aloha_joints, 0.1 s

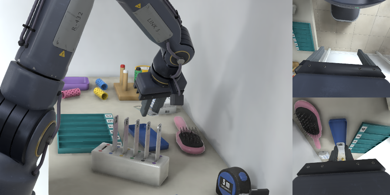R joints 23 7 -37 108 37 44 -100, 355 -503 91, 53 10 -84, -24 97 -3, 21. L joints -46 28 2 75 -14 92 50, 375 -42 278, 0 0 -100, 0 100 0, 110. Torso joints 422. Camera -754 -257 489, 93 -20 -31, -19 -98 6
[-0.798, 0.492, 0.043, 1.312, -0.252, 1.604, 0.864, 1.00, 0.395, 0.121, -0.643, 1.884, 0.640, 0.765, -1.747, 0.19, 0.422]

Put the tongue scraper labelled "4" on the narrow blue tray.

[-0.798, 0.491, 0.043, 1.313, -0.252, 1.604, 0.864, 1.00, 0.516, 0.221, -0.593, 1.882, 0.825, 0.780, -1.914, 0.10, 0.422]
